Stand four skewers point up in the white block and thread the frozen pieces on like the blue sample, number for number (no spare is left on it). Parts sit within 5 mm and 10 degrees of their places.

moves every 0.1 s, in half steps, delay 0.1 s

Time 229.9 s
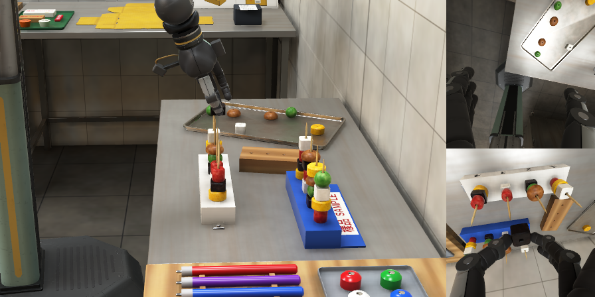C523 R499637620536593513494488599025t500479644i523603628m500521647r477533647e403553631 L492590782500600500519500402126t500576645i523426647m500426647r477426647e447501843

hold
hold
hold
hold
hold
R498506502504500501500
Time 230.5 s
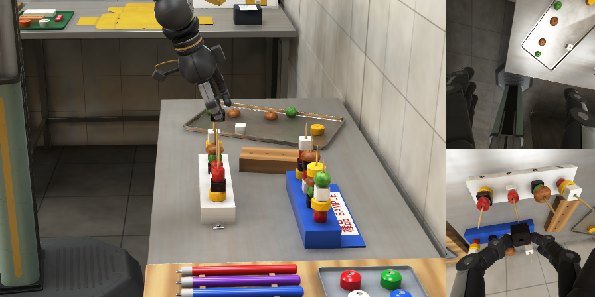C523 R499639618536593512495489599025t500479644i523603628m500521647r477533647e404553631 L492590782500600500519500402126t500576645i523426647m500426647r477426647e447501843

R498512502506500501500
R498512502
R497508504
R496506501
R496508501
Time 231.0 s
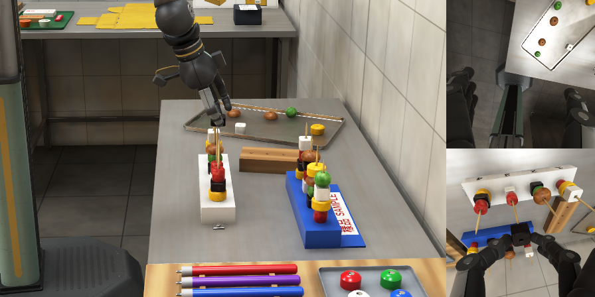C523 R499642618535593515495486599025t500479644i523603628m500521647r477533647e406553631 L492590782500600500519500402126t500576645i523426647m500426647r477426647e447501843

R498510502
R498510502
R496512501
R494516499
R496526497
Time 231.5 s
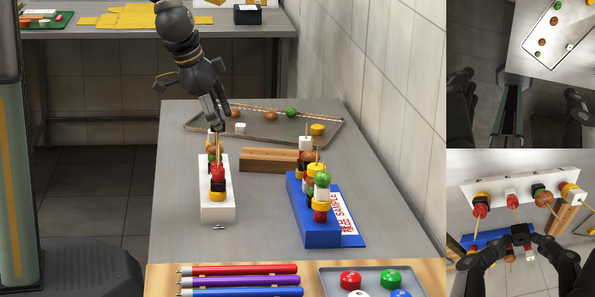C523 R499646618535593514495486599025t500479644i523603628m500521647r477533647e407553632 L492590782500600500519500402126t500576645i523426647m500426647r477426647e447501843

R494536497
R494542499
R496542501
R498542502
R498540502
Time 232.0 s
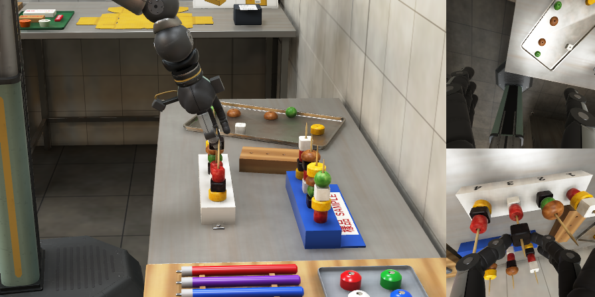C523 R498657617535593515495486599025t500479644i523603628m500521647r477533647e411554632 L492590782500600500519500402126t500576645i523426647m500426647r477426647e447501843

R498528502
R496514501500500500500
hold
R498498502
hold
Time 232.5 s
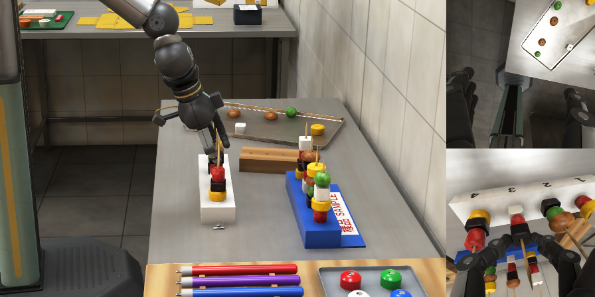C523 R498663617535593515495486599025t500479644i523603628m500521647r477533647e413554632 L492590782500600500519500402126t500576645i523426647m500426647r477426647e447501843

hold
Rt500493500m500504500
hold
Rt500493500
Rt500492500m500505500
Rt500491500m500505500
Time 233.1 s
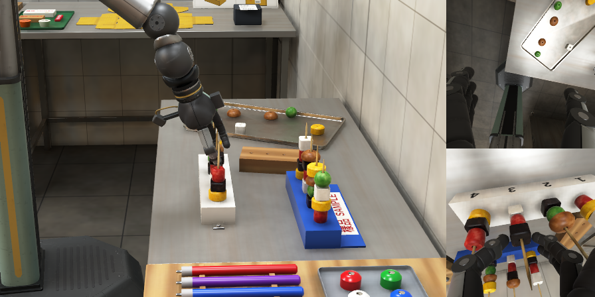C523 R498663617535593515495486599034t500473644i523603628m500525647r477533647e414554632 L492590782500600500519500402126t500576645i523426647m500426647r477426647e447501843

Rm500505500
Rt500494501m500505500
Rm500505500
Rm500505500
hold
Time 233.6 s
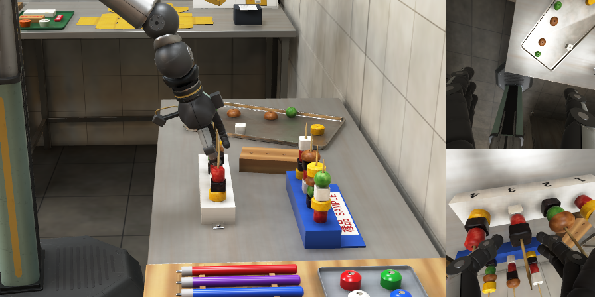C523 R498663617535593515495486599051t500464645i523603628m500532647r477533647e413554632 L492590782500600500519500402126t500576645i523426647m500426647r477426647e447501843

hold
R488472498
R479446493
R477426493e458502496
R482416498t500501500e462502499
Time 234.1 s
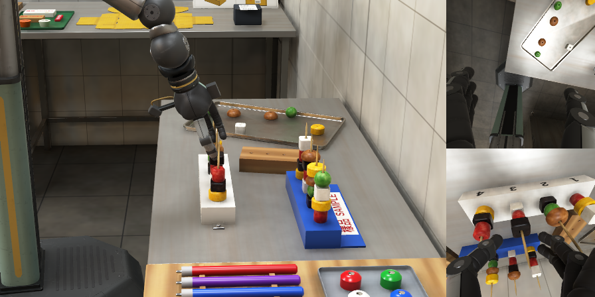C523 R495653615535593514495486599053t500464645i523603628m500534647r477533647e406554632 L492590782500600500519500402126t500576645i523426647m500426647r477426647e447501843

R497426510500500498500
R511444526498500498500
R533460551
R547476573498500498500
R557486588497500495500
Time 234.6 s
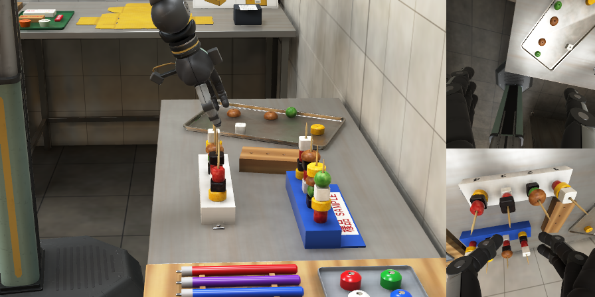C523 R501640625537592513495488599052t500464645i523603628m500534647r477533647e404553631 L492590782500600500519500402126t500576645i523426647m500426647r477426647e447501842

R556494590497500495500
R556498592497500494500
R554502590497500494500
R556506590497500494500
R558512591497500494500
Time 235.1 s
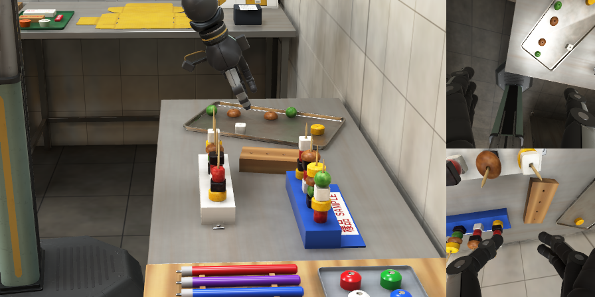C523 R517640649542590510494492599052t500465645i523603628m500534647r477533647e416553633 L492590782500600500519500402126t500576645i523426647m500426647r477426647e447501842

R555520588497500494500
R555524588497500494500e578500521
R553530586497500494500e583500528
R553534586497500494500e584506536
R551536584497500494500e583508540
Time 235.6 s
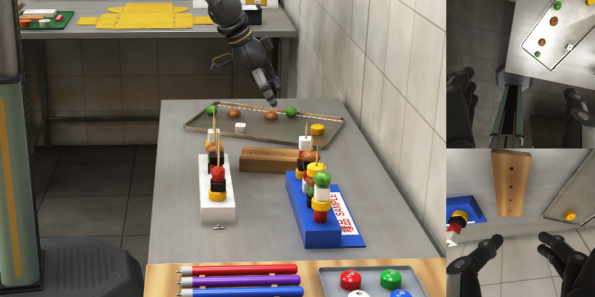C523 R533648673546588507494495600052t500465645i523603628m500534647r477533647e436553640 L492590782500600500519500402126t500576645i523426647m500426647r477426647e448501842

R551538586497500494500
R553536584497500494500
R551538584497500495500
R553536586497500495500
R551536584497500494500
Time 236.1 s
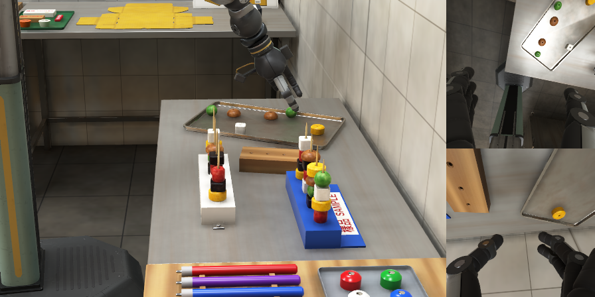C523 R547658693550586505494498600052t500465645i523603628m500534647r477533647e454557651 L492590782500600500519500402126t500576645i523426647m500426647r477426647e447501842

R551536584
R551536582499500496500
R549536581499500496500e560532589
R545536573
R535532557498500498500
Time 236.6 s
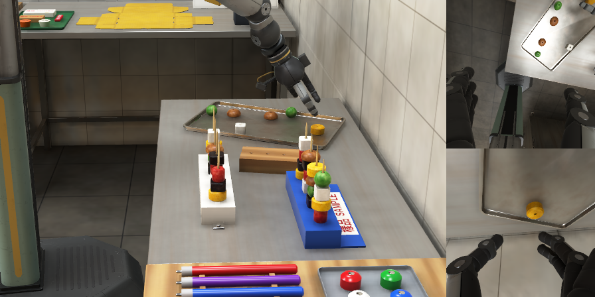C523 R561669715553585503494500600052t500465645i523603628m500534647r477533647e471565671 L492590782500600500519500402126t500576645i523426647m500426647r477426647e447501842

R519528535
R508516517
hold
hold
hold
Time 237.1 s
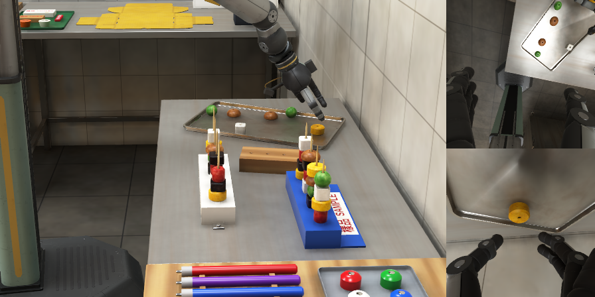C523 R566675722554584503494501600052t500465645i523603628m500534647r477533647e476570682 L492590782500600500519500402126t500576645i523426647m500426647r477426647e447501842

R498524502
R498550500
R498554502
R498540500
R496522501
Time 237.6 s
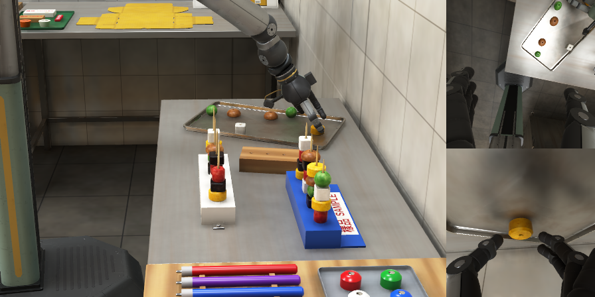C523 R566685722553584503494501600052t500465645i523603628m500534647r477533647e476577687 L492590782500600500519500402126t500576645i523426647m500426647r477426647e447501842

hold
hold
hold
Rt500509499m500495500
hold
hold
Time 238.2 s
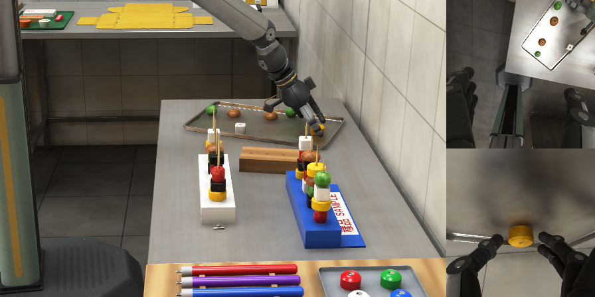C523 R566686722554584503494501600048t500467645i523603628m500533647r477533647e476578687 L492590782500600500519500402126t500576645i523426647m500426647r477426647e447501842

Rt500505500m500495500
Rt500503500m500495500
Rm500495500
Rt500501500
Rt500502500m500495500
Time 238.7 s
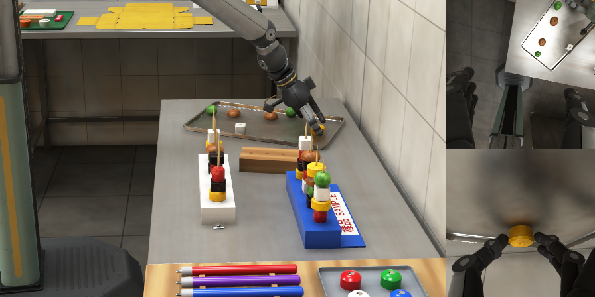C523 R566686722554584503494501600036t500473645i523603628m500527647r477533647e476578687 L492590782500600500519500402126t500576645i523426647m500426647r477426647e447501842

Rt500504499m500494499
Rt500506499m500494499
Rt500507498m500494498
Rt500508498
R498494502
R498476500
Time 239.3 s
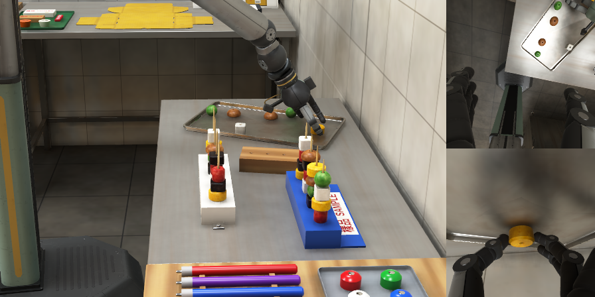C523 R566686722554584503494501600034t500475644i523603628m500527647r477533647e476578687 L492590782500600500519500402126t500576645i523426647m500426647r477426647e447501842

R496456497
R484438484e497458463
R468434467
R457440448
R444450436
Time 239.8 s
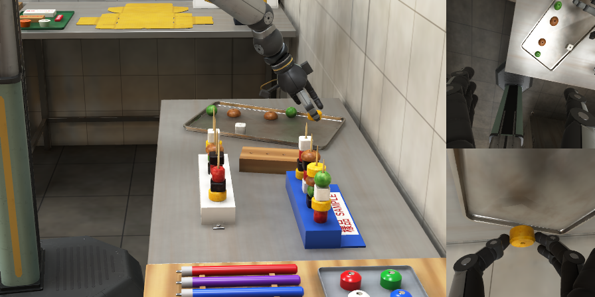C523 R560672715554584502494501600034t500476644i523603628m500527647r477533647e472567673 L492590782500600500519500402126t500576645i523426647m500426647r477426647e447501842

R439458427500498500500
R438462425
R438466425500498500500
R439466427500498500500e438474439
R437468429500498500500
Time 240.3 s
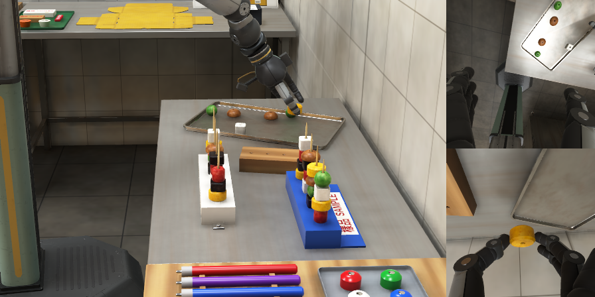C523 R544662694554584503493501600034t500476644i523603628m500527647r477533647e455559652 L492590782500600500519500402126t500576645i523426647m500426647r477426647e447501842

R437466427500498500500
R438466425500498500500
R440464425500498500500
R438466425500498500500
R438466425500498500500
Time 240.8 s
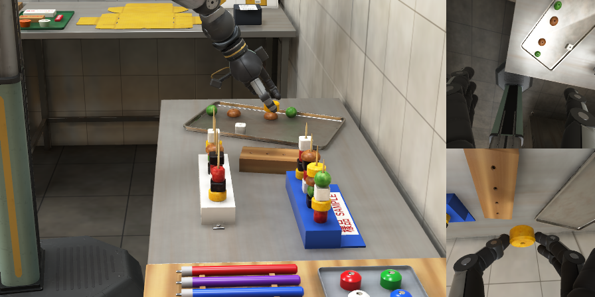C523 R529654676554584504491500600034t500476644i523603628m500527647r477533647e436555640 L492590782500600500519500402126t500576645i523426647m500426647r477426647e447501842

R438466425500498500500
R438466425
R436466425500498500500
R438466425500498500500e412502492
R437468427500498500500
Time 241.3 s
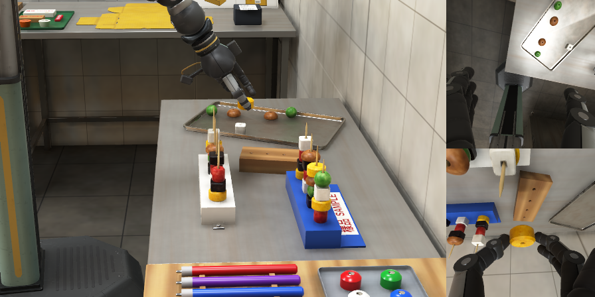C523 R512646655554584506489500599034t500476644i523603628m500527647r477533647e410553632 L492590782500600500519500402126t500576645i523426647m500426647r477426647e448501842

R437468427500498500500
R443472432
R453480445
R467496461
R479508477
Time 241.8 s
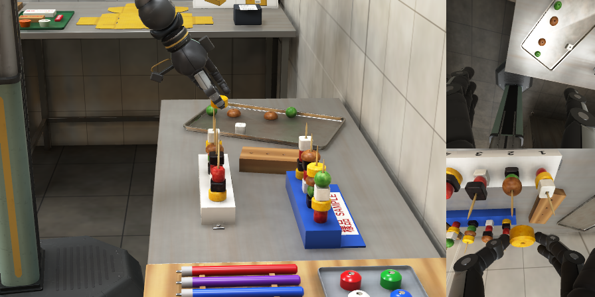C523 R498639637554584507488500599034t500476644i523603628m500527647r477533647e390552632 L492590782500600500519500402126t500576645i523426647m500426647r477426647e448501842

R489506490
hold
R498498502
hold
hold
R498504502502500500500
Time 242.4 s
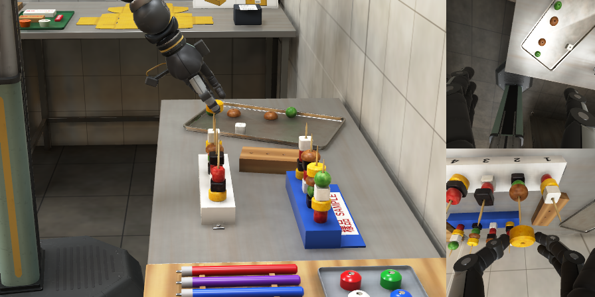C523 R497641635554584507488500599034t500476644i523603628m500527647r477533647e388552632 L492590782500600500519500402126t500576645i523426647m500426647r477426647e448501842

R498512500502498502500
R500514500
R500512500500500500500
R498510502
R496510501
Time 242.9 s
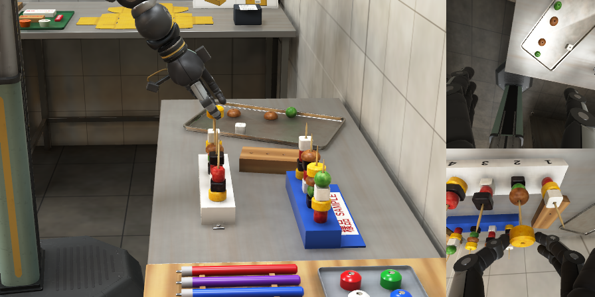C523 R497645634553585508487499599034t500476644i523603628m500527647r477533647e390552632 L492590782500600500519500402126t500576645i523426647m500426647r477426647e448501842

R498510502
R498516502e510510499
R498530502
R498542500
R496550499
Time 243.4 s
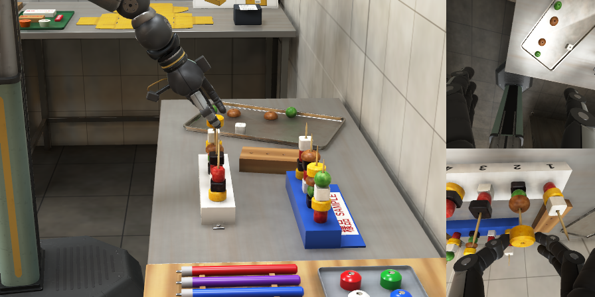C523 R497651634553585508488499599034t500476644i523603628m500527647r477533647e391553632 L492590782500600500519500402126t500576645i523426647m500426647r477426647e448501842

R496548501
R498532502
R498516502
hold
hold
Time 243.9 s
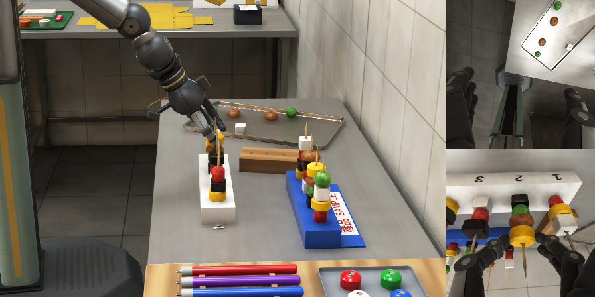C523 R497660634553585508487499599034t500476644i523603628m500527647r477533647e397554631 L492590782500600500519500402126t500576645i523426647m500426647r477426647e448501842

hold
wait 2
Rt500493500m500504500
Rm500505500
hold
Rt500493500m500503500
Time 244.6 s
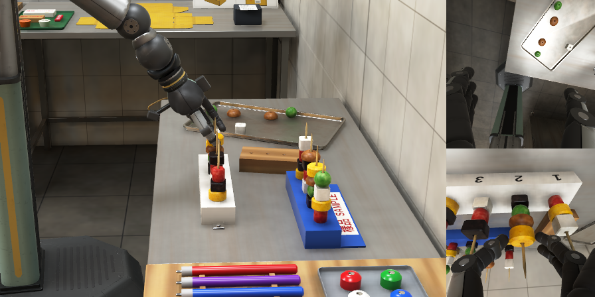C523 R497660634553585508487499599041t500472644i523603628m500530647r477533647e397554631 L492590782500600500519500402126t500576645i523426647m500426647r477426647e448501842

Rt500496500m500501500
Rm500499500
hold
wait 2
R484474500t500500501
R472448500
